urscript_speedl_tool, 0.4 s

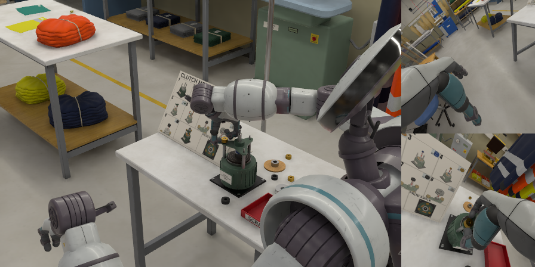R 93 989 1675, 1 100 0, 84 -1 54, 20, tips 24 28 133, 26 83 135, 9 54 93. L -348 922 982, 0 100 0, 69 0 -73, 119, tips 21 13 152, 30 -130 154, 6 -130 154. Base. Camera 1924, 0 49 87, 100 0 0

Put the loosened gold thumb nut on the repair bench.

speedl(in_tool([0.000, 0.000, 0.004, 0.00, 0.00, 0.00]), a=5) # right
rq_move(233) # right
set_thumb([0.000, 0.007, 0.000]) # right
set_index([0.004, -0.016, 0.000]) # right
set_middle([0.000, 0.000, 0.000]) # right
speedl(in_tool([0.000, 0.000, 0.000, 0.00, 0.00, 0.00]), a=5) # left
rq_move(0) # left
set_thumb([0.000, 0.000, 0.000]) # left
set_index([0.000, 0.000, 0.000]) # left
set_middle([0.000, 0.000, 0.000]) # left
set_base([0.000, 0.000, 0.000])
